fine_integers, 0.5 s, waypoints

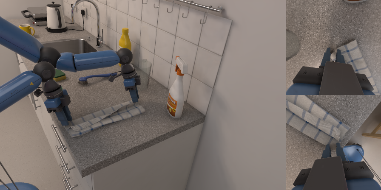R 471 181 31, 26 1 -97, 1 -100 0, 21. L 709 431 30, 27 2 -96, 9 -100 0, 21. Camera 878 -470 631, -12 84 -53, 98 19 7
47090,18094,3147,-31093,-100,-4143,2121,70916,43061,2981,-30995,-1328,-4319,2084

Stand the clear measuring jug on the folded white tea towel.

46088,15706,6455,-30704,-73,-4041,2121,70803,45159,11811,-30013,-3162,-4845,3283
